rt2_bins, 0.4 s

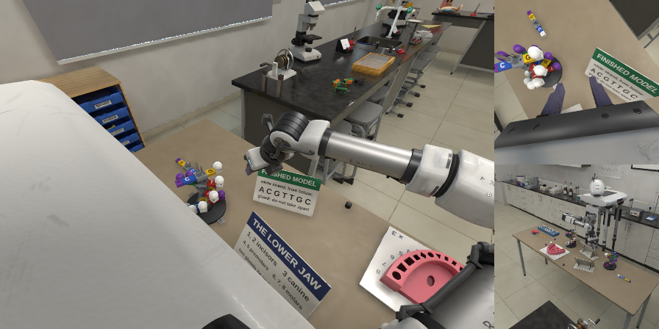R 579 350 222, 15 48 -86, 94 -34 -2, 47. Base. Head 44 43. Camera 230 57 661, 53 51 -68, 69 -72 0

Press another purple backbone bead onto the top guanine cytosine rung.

0 157 59 118 128 127 127 145 128 128 128 128 128
